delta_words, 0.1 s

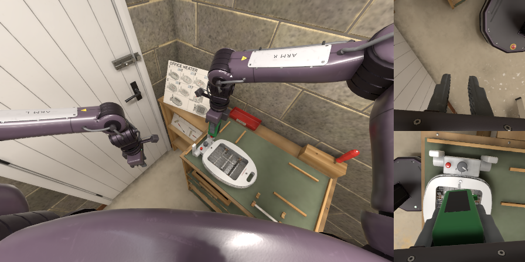R 79 473 365, 0 100 0, 50 0 86, 42. L -239 579 248, 0 100 -1, 26 -1 -96, 24. Base. Head 5 54. Camera 740, 0 81 58, 100 0 0

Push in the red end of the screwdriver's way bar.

R right 1 down 17 away 1 close 11 L right 0 B500500500
